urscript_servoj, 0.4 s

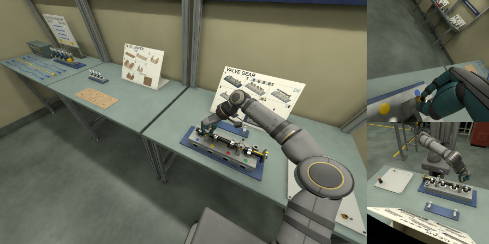R joints 14 58 78 73 -22 74 -68, 427 302 105, 0 -1 -100, -47 88 0, 2, tips 13 29 104, 15 49 106, 5 37 59. Torso joints 452. Base. Camera 11 200 596, 61 34 -71, 49 -87 0
servoj([0.2499, 1.0061, 1.3613, 1.2670, -0.3819, 1.2932, -1.1875])
rq_move(249)
set_thumb([0.013, 0.029, 0.104])
set_index([0.015, 0.049, 0.106])
set_middle([0.005, 0.037, 0.059])
set_torso([0.452])
set_base([0.000, 0.000, 0.0000])

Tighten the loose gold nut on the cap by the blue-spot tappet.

servoj([0.4337, 0.4637, 1.2092, 1.7831, -0.2983, 0.5977, -0.2546])
rq_move(255)
set_thumb([0.014, 0.040, 0.100])
set_index([0.016, 0.035, 0.100])
set_middle([0.005, 0.037, 0.056])
